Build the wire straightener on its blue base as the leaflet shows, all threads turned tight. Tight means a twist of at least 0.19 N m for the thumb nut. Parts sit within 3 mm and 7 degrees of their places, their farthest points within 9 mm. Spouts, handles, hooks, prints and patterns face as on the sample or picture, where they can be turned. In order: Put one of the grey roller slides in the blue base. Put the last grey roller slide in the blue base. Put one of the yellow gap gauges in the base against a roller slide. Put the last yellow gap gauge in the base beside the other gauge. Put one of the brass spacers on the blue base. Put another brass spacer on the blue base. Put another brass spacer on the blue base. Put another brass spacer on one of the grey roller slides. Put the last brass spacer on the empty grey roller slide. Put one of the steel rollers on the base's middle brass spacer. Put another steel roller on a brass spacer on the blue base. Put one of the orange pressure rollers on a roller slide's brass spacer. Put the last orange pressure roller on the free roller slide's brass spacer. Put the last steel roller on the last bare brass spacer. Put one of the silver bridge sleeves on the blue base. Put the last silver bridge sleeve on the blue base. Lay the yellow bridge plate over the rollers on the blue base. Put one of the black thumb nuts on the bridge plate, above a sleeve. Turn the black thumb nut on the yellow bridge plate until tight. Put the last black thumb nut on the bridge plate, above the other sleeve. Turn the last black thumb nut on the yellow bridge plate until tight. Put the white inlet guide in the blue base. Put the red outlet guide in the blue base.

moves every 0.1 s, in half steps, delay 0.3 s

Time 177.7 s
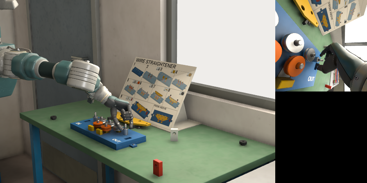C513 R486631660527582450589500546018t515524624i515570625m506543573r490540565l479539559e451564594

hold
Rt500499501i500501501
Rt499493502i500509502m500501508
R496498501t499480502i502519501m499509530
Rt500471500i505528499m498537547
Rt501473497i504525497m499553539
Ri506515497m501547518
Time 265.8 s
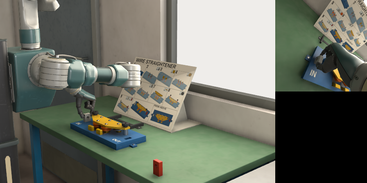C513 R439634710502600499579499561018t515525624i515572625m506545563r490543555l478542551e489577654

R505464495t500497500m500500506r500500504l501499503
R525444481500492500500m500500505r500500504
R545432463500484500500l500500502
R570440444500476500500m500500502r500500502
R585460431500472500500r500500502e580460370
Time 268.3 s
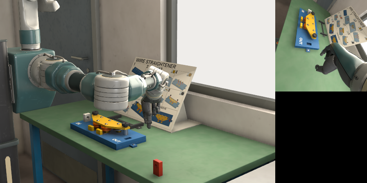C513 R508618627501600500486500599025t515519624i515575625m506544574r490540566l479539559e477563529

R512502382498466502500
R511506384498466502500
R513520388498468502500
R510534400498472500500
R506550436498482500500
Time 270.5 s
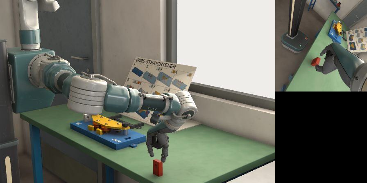C513 R514631573500600500439500579025t515519624i515575625m506544574r490540566l479539559e463563521

R498512502t500504500i500496500
Rt500504500i500496500e502518502
Rt500503500i500496500e498516502
Rt500503500i500496500
Rt500503500i500496500
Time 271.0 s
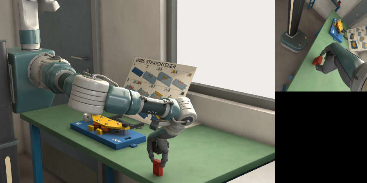C513 R515636574500600500440500580020t515522624i515571625m507544574r490540566l479539559e464563521

Rt500504500i500496500
R498500502t500504499i500496499r500500499
Rt500510498i501490497m500500497r500500497l500500498
Rt501515496i502485495
Ri502486496m500500497r500500497l501500497
Rt501516496i502486496m500500497r500500497
Rm500500497r500500497l501501498
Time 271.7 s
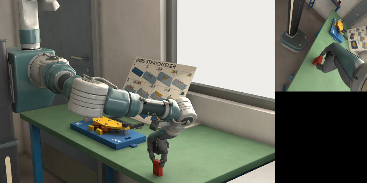C513 R515636574500600500440500580015t515525624i515566625m507544572r490540564l479539558e463565521

R497498503m500500497r500500497l500500498
hold
Rm500500497r500501497l500500498
hold
Rm500500497r500501498l500501498
hold
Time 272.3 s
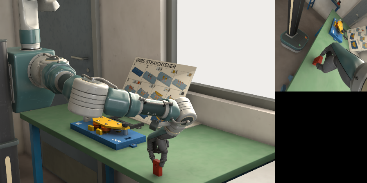C513 R515636574500600500440500580014t515526624i515566625m507544568r490540560l479540555e463565521

R498490502m500501498r499501498l500501498
R498476502500498500500
R493458511500492500500
R488446528502482500500r500502499l500501500
R482448545504472501500
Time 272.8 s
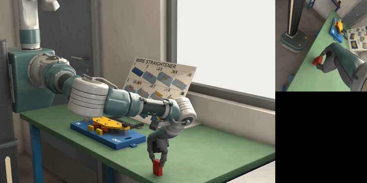C513 R515636574500600500440500580014t515526624i515566625m507544564r490541557l478541552e463565521

R478464554504466501500
R477478558504462501500
R476486560506462499500
R476488560506462499500
R474490560506462499500
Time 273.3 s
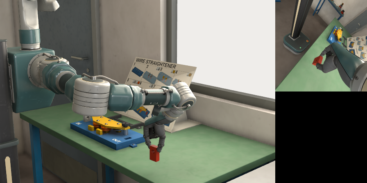C513 R512624581500600503427498569014t515526624i515566625m507545563r490543555l478542551e466564522

R474490560506462499500
R474490560506462499500
R474492560507462497500
R474494560507462497500
R474494560507462497500
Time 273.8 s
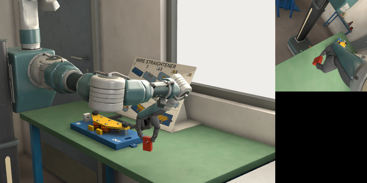C513 R506622597499600507409496541014t515526624i515566625m507545563r490543555l478542551e477564529

R474494560509462498500
R474494560509462496500e543492544
R475496558507462495500
R475498558507462495500
R475500558507462495500
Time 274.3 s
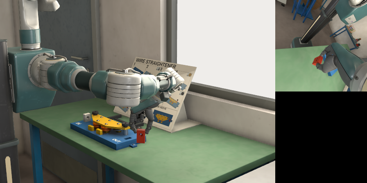C513 R501620612498599513400497508014t515526624i515566625m507545563r490543555l478542551e488563539

R474498560508462493500
R474498560508462493500
R474498560508462493500
R474500560508462493500
R475504558508464493500
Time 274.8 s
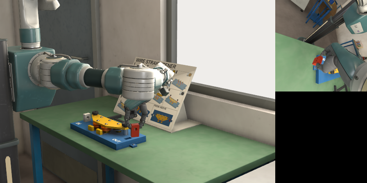C513 R495620627497598518403502475014t515526624i515566625m507545563r490543555l478542551e499562552

R477510556508464493500
R482520545506472493500
R488534528503484495500
R492536508e507488516
R496524501
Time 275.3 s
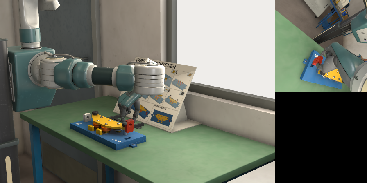C513 R490620641496597522415508448014t515526624i515566625m507545563r490543555l478542551e507563569

R498508500
hold
hold
hold
hold
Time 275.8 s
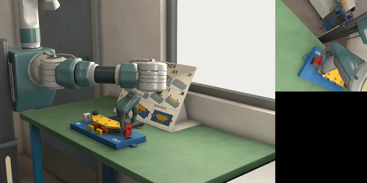C513 R488627646496597524421512439014t515526624i515566625m507545563r490543555l478542551e509562575

R496498501500498500500
hold
hold
hold
R498502500500502498500
R500506498503504497500
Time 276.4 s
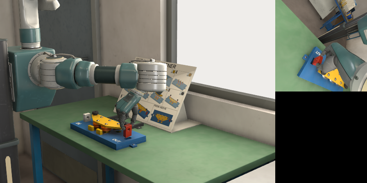C513 R488627646496597524422512439014t515526624i515566625m507545563r490543555l478542551e509562575

R498508498
R498508498
R497506497
R497504495
R495500495498500500500
R497498497494500499500
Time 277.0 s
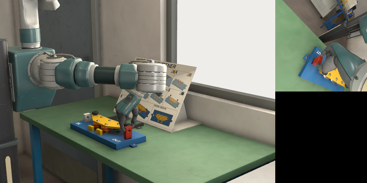C513 R488629646498597525421514440014t515526624i515566625m507545563r490543555l478542551e508563573

R495498505484500497500
R495500515475500494500
R493502521471500494500
R494504519473500494500
R495508511480500496500
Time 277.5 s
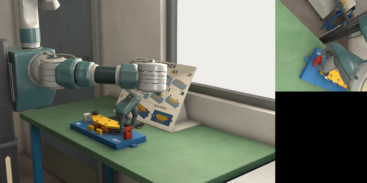C513 R488629645499598521421512440014t515526624i515566625m507545563r490543555l478542551e509563575

R497510505e505500526
R498514502e502500511
R498514502
Rt503516496
hold
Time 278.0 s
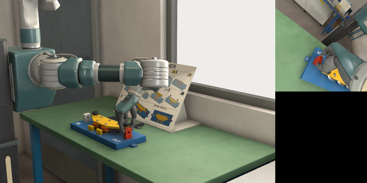C513 R488631648502600501421503439014t515526624i515566625m507545563r490543555l478542551e511563589

R498500502
hold
hold
Rt500508498i501493498
R498502500t499500500i500499500
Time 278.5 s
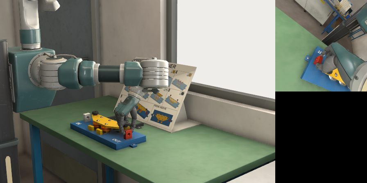C513 R488633648502600502421503439014t516526624i515566625m507545563r490543555l478542551e511563589

Rt500499500i500501500
Rt500499500i500502500
Rt500498500i500502500
Rt500498500i500503500
Rt500496500i500503500
Ri500503500m500499504r500499502l500499501
R496496501i500503500m500498507r500498506l501498505
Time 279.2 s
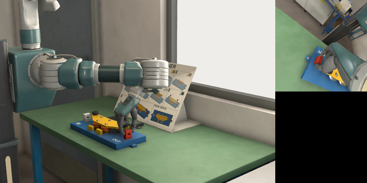C513 R488633648502600502421503439019t516523624i515569625m507545563r490543555l478542551e511563589

R498482502m500498507r500499504l500499503
R496464501m500500506r500497504l501499505
R492432498t499500500m499501504r500498504l501499504
R485408495t499497500i500503500m499501503e497460487
R469398491t499491500i500509500l500500502e495452485
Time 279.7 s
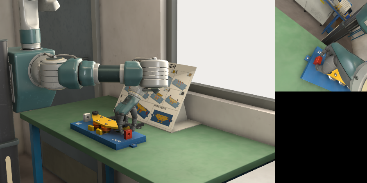C513 R488632648502600502421503439023t516520624i515573625m507543569r490541560l478540555e511563589

R454408488t500488500i500512500m500500501r500500502l500500501
R454432488
R467456493r500501501
R482480496r500501501
hold
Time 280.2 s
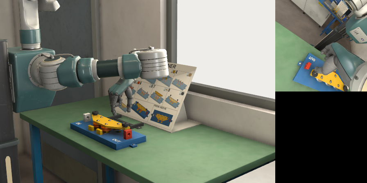C513 R481610646503600502421503438038t515510624i515584625m506544574r490539565l478539559e511554586

R496500499
hold
hold
hold
hold
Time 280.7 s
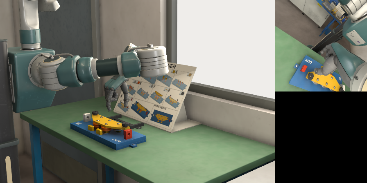C513 R478606645502600502421503439043t515507624i515586625m506544574r490540566l479539559e510552585

hold
hold
hold
hold
hold
